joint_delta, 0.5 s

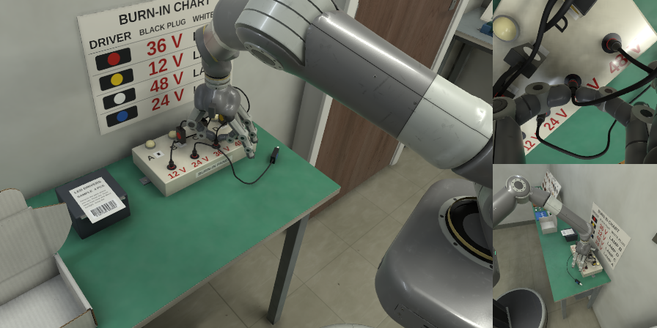R joints -26 63 -51 87 36 64 94, 675 -85 75, 1 -5 -100, -87 -49 2, 4, tips 0 -17 159, 30 95 176, 0 11 161, -30 95 176. Torso joints 790. Base. Camera 137 560 754, 42 -61 -67, -78 -62 8

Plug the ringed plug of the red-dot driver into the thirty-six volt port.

R505516510496515485501496t500513492i500501500m500480488r500500500 B500500500
